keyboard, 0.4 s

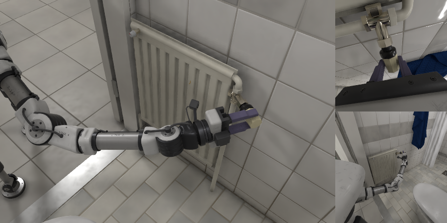R 223 583 490, 96 -11 24, -11 -99 -3, 37. Camera 1179, 0 75 66, 100 0 0

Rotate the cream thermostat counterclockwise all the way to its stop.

> r1 w1 i2 l7 x5
